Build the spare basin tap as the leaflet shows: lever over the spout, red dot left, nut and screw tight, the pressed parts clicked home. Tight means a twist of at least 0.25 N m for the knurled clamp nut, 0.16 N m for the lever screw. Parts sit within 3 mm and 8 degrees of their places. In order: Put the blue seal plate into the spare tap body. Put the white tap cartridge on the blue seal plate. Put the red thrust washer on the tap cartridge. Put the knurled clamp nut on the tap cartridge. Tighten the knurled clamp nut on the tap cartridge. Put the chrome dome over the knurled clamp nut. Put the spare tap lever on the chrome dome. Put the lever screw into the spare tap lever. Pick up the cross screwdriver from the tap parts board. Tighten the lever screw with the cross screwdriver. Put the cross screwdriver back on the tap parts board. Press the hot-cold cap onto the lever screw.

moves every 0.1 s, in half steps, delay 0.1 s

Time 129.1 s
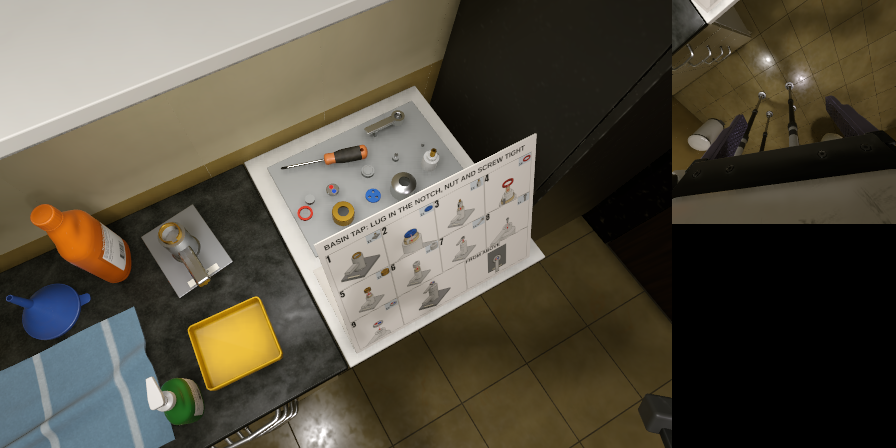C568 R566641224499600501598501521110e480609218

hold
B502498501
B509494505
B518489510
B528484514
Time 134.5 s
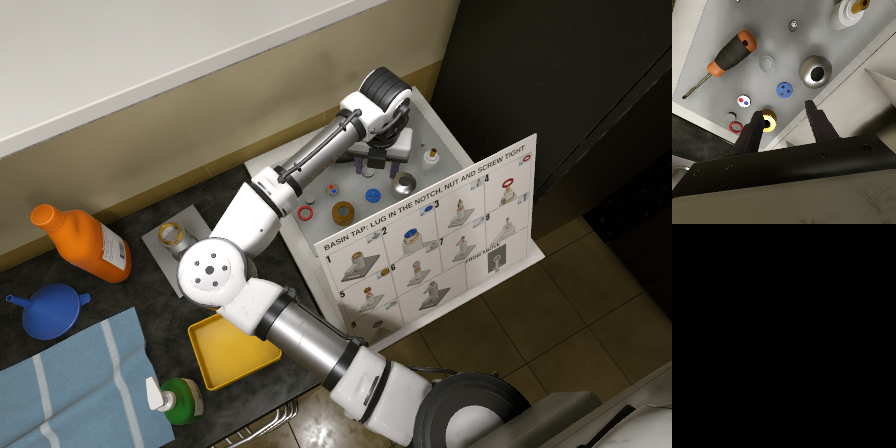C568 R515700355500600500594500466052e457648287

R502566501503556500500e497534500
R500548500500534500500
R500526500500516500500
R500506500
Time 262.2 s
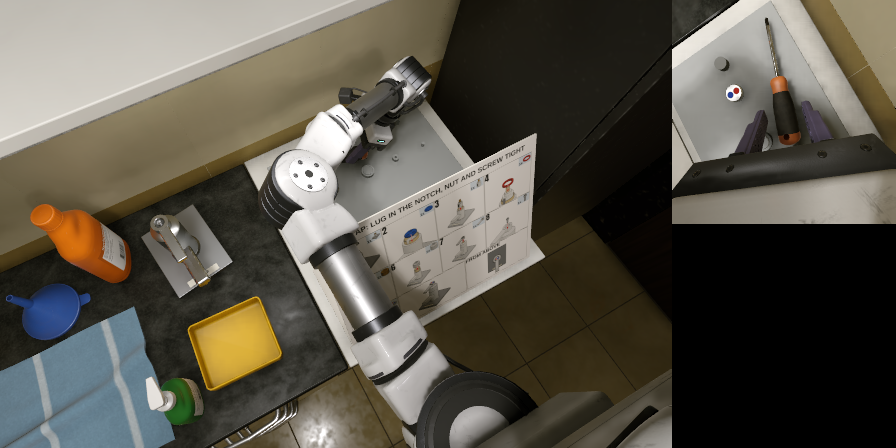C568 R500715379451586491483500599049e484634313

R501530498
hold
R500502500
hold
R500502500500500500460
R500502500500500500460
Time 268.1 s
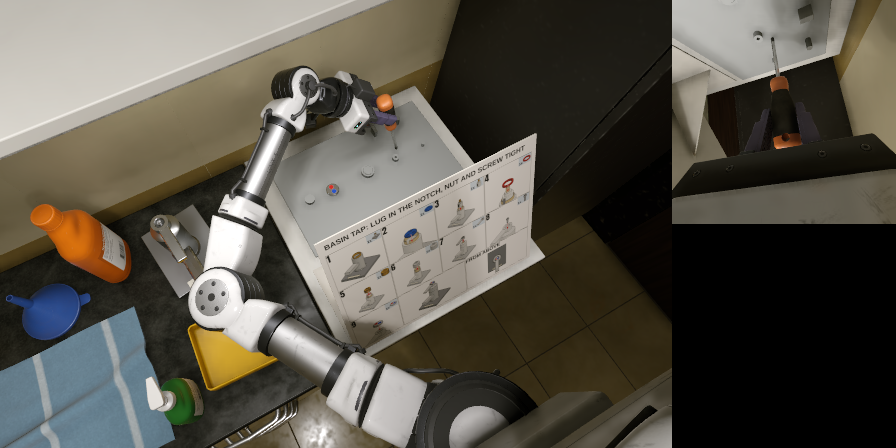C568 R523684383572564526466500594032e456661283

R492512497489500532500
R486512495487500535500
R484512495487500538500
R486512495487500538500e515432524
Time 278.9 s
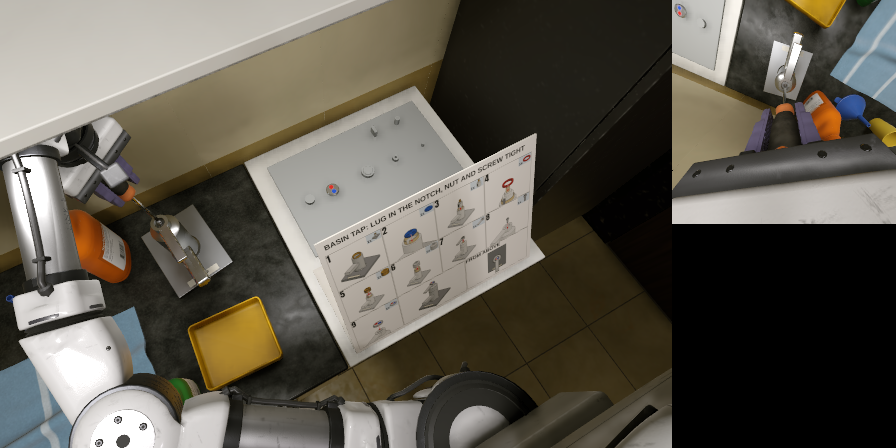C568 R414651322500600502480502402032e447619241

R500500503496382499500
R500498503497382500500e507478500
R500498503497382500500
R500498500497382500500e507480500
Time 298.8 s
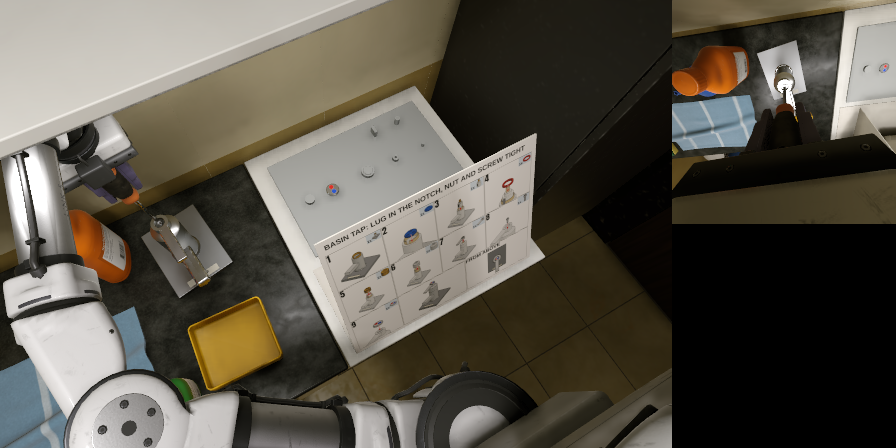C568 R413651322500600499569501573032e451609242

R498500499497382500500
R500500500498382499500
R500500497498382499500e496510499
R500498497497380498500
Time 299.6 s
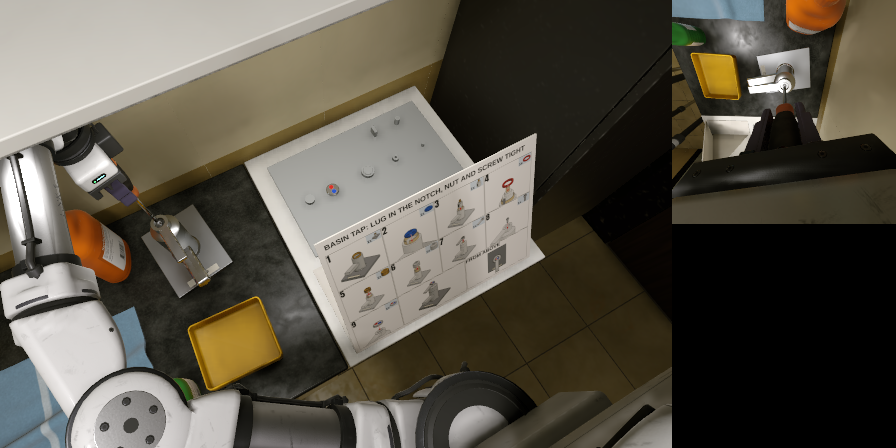C568 R413651321501600499430502572032e451608242

R500500500500500500500
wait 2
R501502498
R503506500503498500500
R502508501
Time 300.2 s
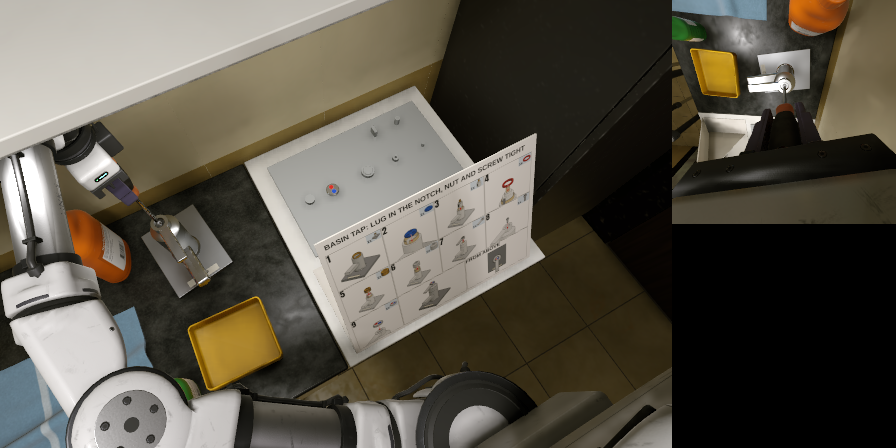C568 R413652321501600499430502571032e451608242

R500508500500500500500
R500510500
R500510500
hold
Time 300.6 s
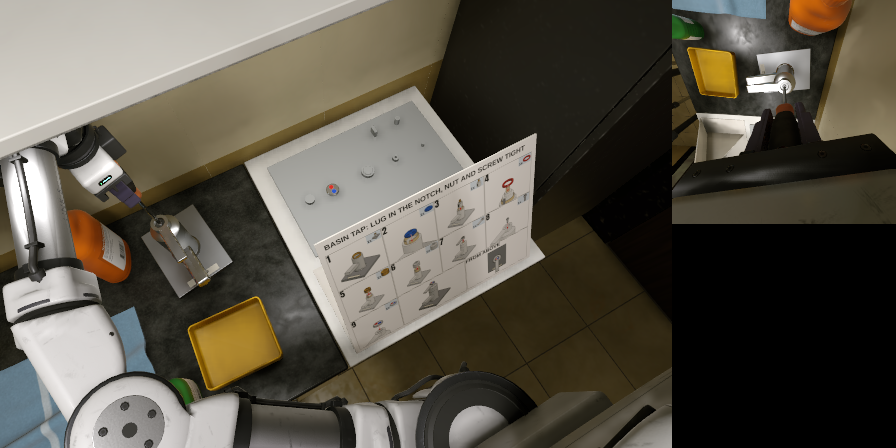C568 R413654321501600499430501571032e451609241

hold
R499506502500548500500
R499506502502596501500
R499506502503614500500e490524500
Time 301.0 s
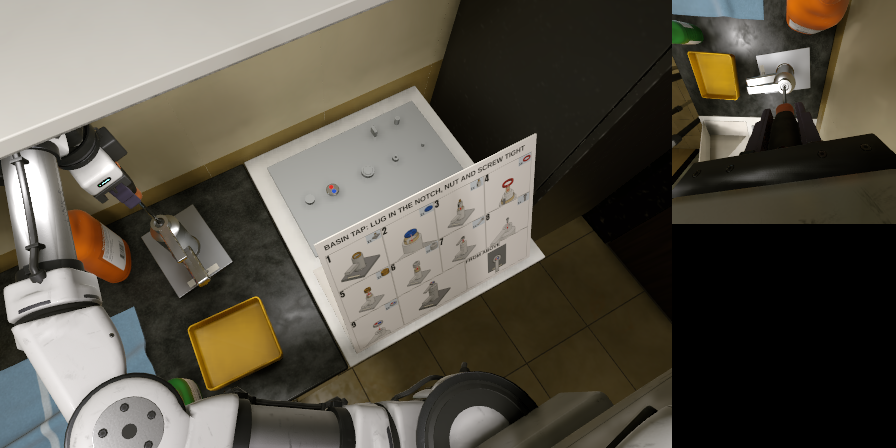C568 R413654321501600499449501586032e450612242

R499506502503616500500
R499506502503618500500e494520498
R500506500503618500500
R500506500503616500500e494518498
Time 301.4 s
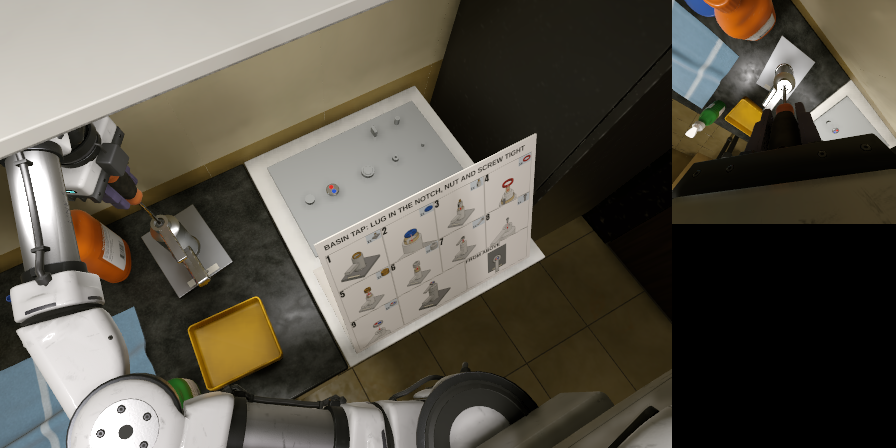C568 R413654322500600499532501595032e448616242

R500506500503616500500
R500508500503618500500e495516496
R500508500502618501500e495514496
R500508500502616501500e495516496
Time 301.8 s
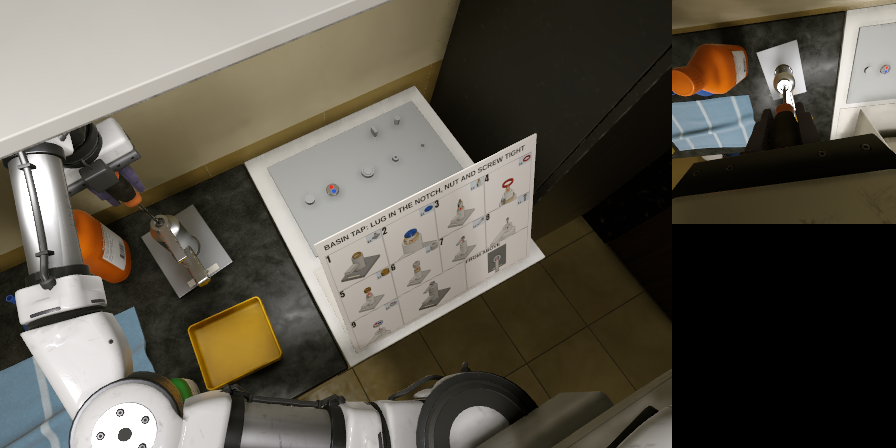C568 R414654322499600499593501537032e447619242

R501508498503616500500e495518494
R500508497503618500500e495518494
R500508497503618500500e494516498
R500508500502618501500e500500497
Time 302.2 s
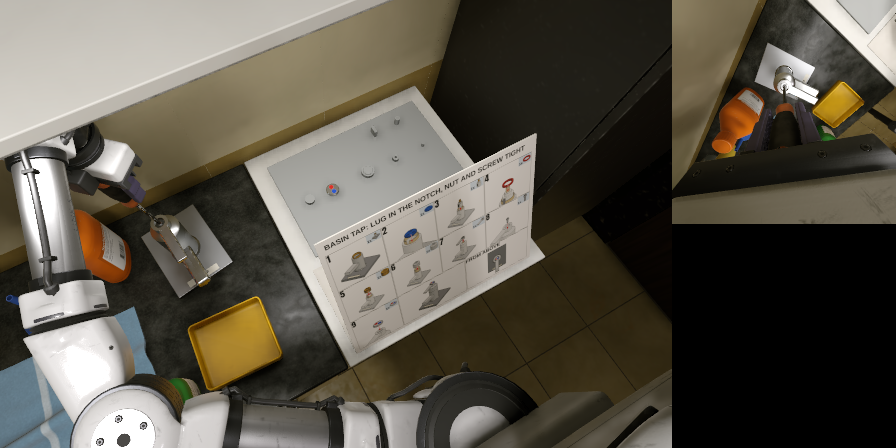C568 R414654322499600501589501454032e446622241

R500508500502618501500e502494494
R498508499502616501500e499504494
R498508499503616500500e496514499
R498508499503618500500e497512498
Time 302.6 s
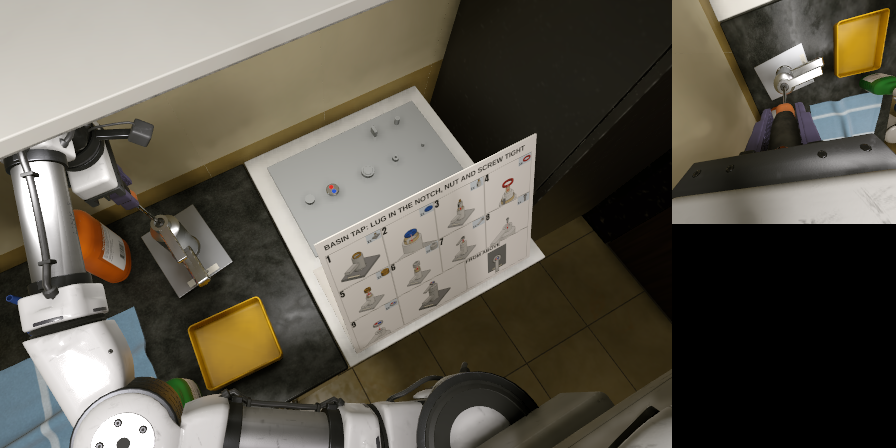C568 R414654322499600501522502403032e446622241

R498508499502618501500e502496494
R498508499502618501500e501496498
R498508499502610501500e498506503
R498508499500568500500
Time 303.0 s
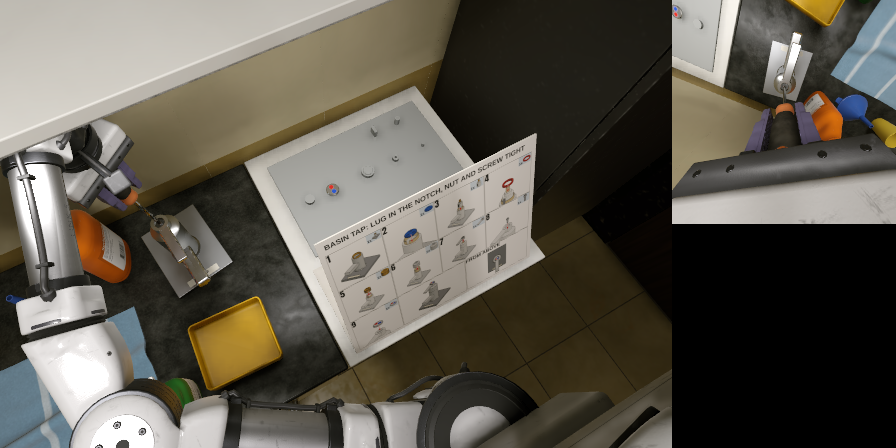C568 R414654321500600502440502420032e446621240

R498508499500526500500
hold
hold
R500500500497494500500
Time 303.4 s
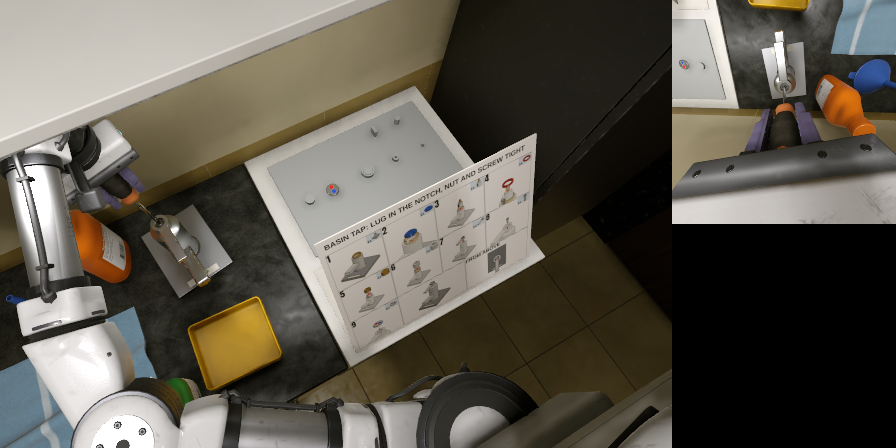C568 R414654321500600502425502434032e446622240

R500494500497484500500
R500490500498460499500
R500486500498436499500e504484501
R500490500497410500500e507478498
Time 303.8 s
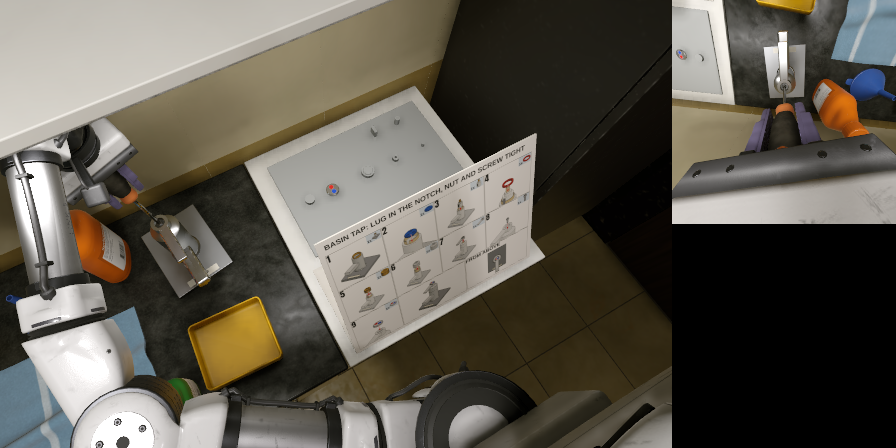C568 R414653321501600502441502419032e446620241

R502496501497392500500e506480499
R502502501497384500500
R500500503497382500500e507484498
R499500502498382499500e507478500
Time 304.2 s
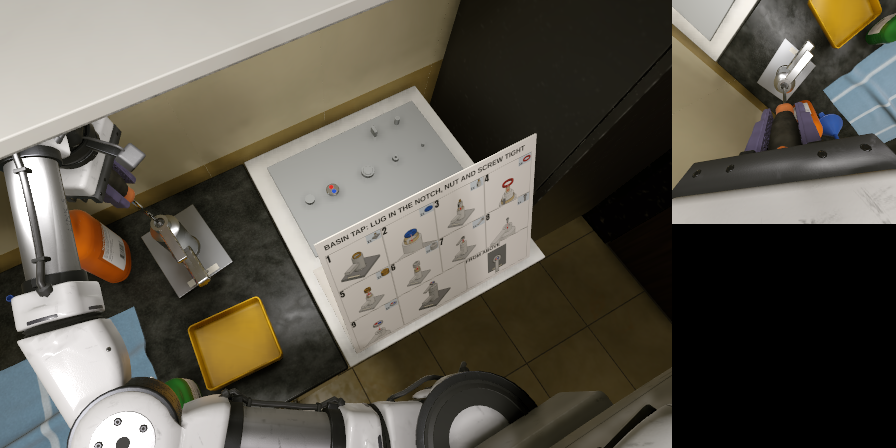C568 R414652322499600501517501401032e448617240

R499498502498382499500
R500500500497382498500e508480503
R500500503497382498500
R500498503497382500500e509478504
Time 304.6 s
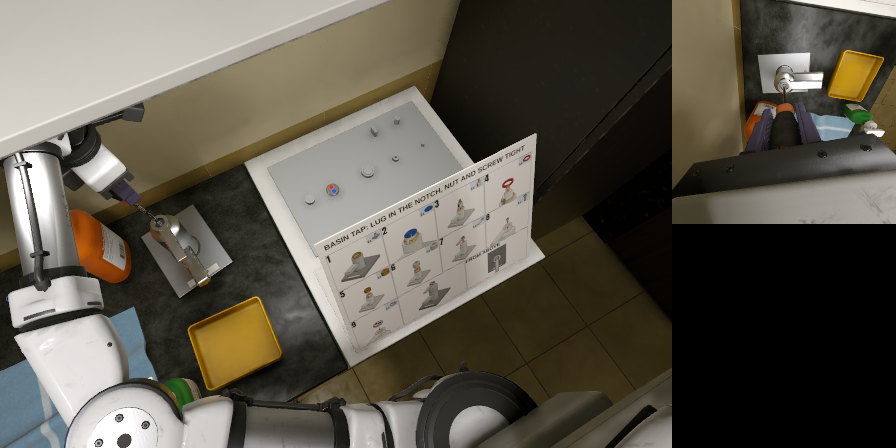C568 R414652322499600500587501451032e449612241

R500500500497382500500
R498498499497382500500e509480504
R497500500497380498500e502496507
R499498502497380498500
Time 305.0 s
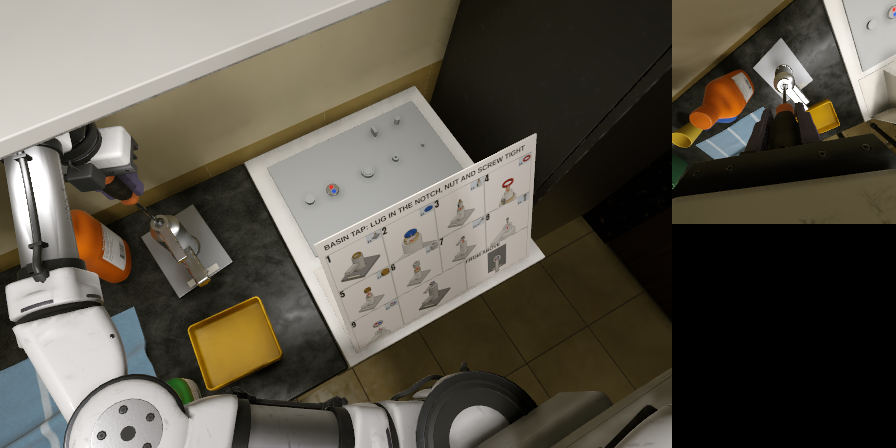C568 R413652322499600499593502536032e451609242

R500502500498382499500
R500500497497382500500e500500500
R500498497496382499500
R498500499497382498500
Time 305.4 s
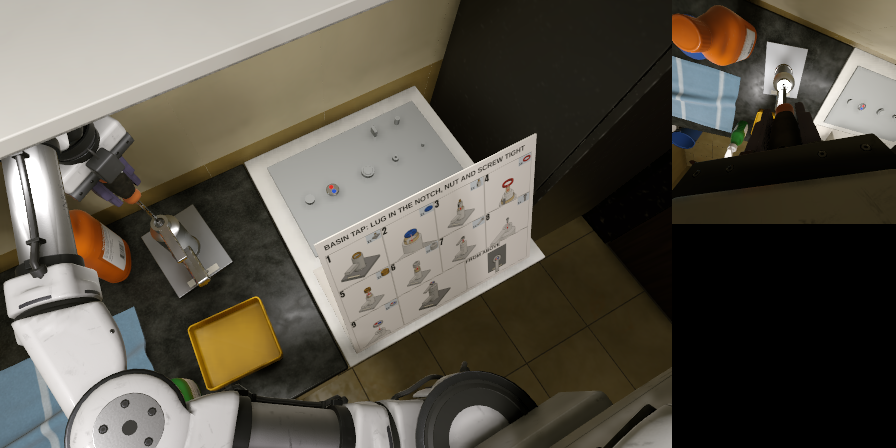C568 R413652322500600499531501595032e451609242

R498500499498382499500e498502496
R501500498497382500500
R501500498497390500500
R500498500498430499500
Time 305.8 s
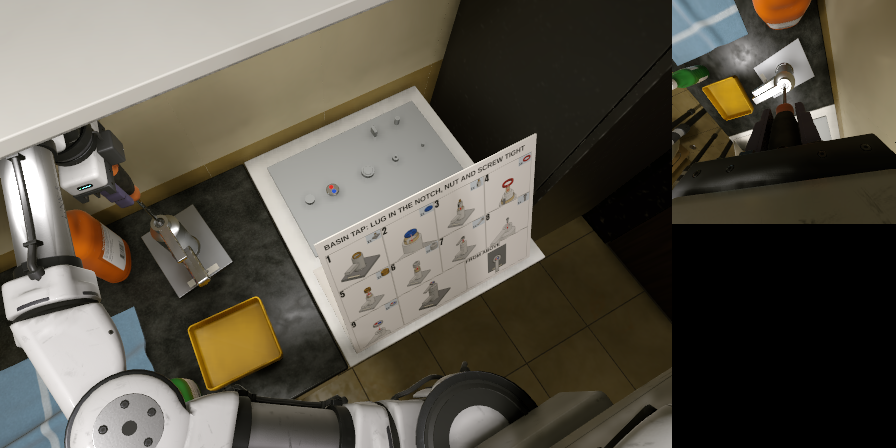C568 R413652321501600499447501584032e451608242

R500498500500474500500
R500500500
R500500500500500500500
R500500500
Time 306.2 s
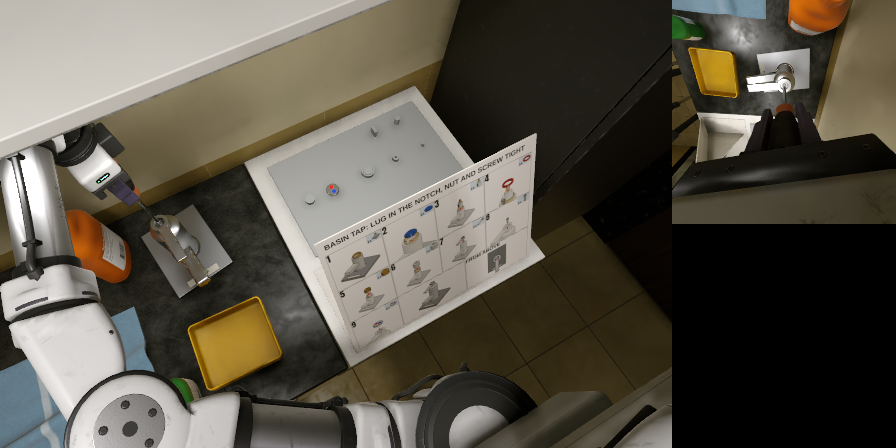C568 R413652321501600500430501571032e451608242

R500502500
R498504499
R498506499
R500508500
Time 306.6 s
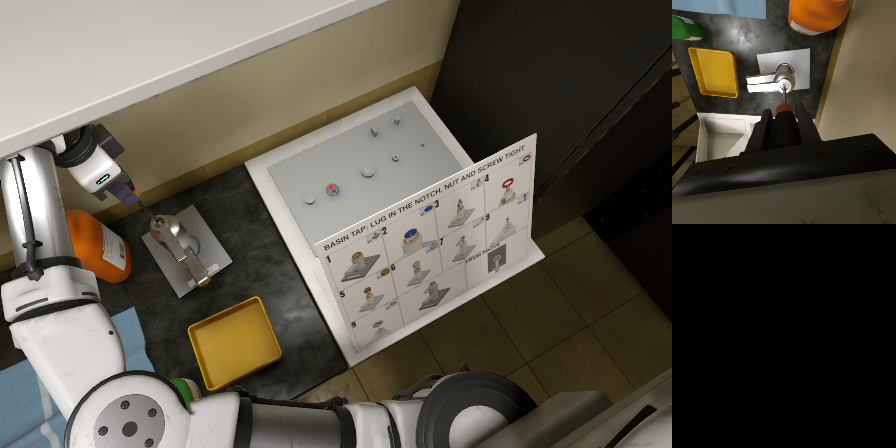C568 R413653321501600500430501571032e451609242

R502510501
R500508500
R500506500
hold
